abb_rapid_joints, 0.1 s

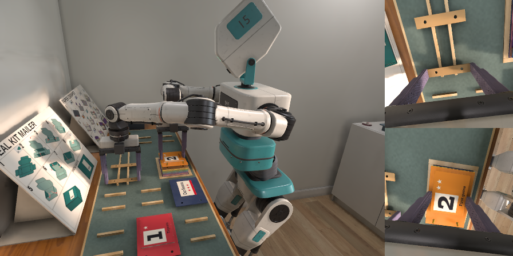R joints 94 9 -84 96 -85 96 -4, 388 30 62, 0 1 -100, -100 -3 0, 84. L joints 104 15 -113 59 -68 81 131, 588 126 29, 0 0 -100, -100 -2 0, 105. Torso joints 306. Base. Camera 503 885 505, -21 -91 -35, -98 21 3
T_ROB_R: MoveAbsJ [94.4,8.8,-83.9,96.2,-84.8,95.7,-3.8], vmax, fine, tool0;
T_ROB_R: g_MoveTo 84.2;
T_ROB_L: MoveAbsJ [104.2,14.6,-113.5,58.9,-67.8,80.8,131.0], vmax, fine, tool0;
T_ROB_L: g_MoveTo 104.6;
Set_torso [305.6];
Set_base [0.0,0.0,0.0];

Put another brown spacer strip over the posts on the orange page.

T_ROB_R: MoveAbsJ [94.3,8.4,-84.5,96.0,-85.1,95.8,-3.6], vmax, fine, tool0;
T_ROB_R: g_MoveTo 94.2;
T_ROB_L: MoveAbsJ [104.3,14.6,-113.4,58.8,-67.8,80.9,131.0], vmax, fine, tool0;
T_ROB_L: g_MoveTo 98.6;
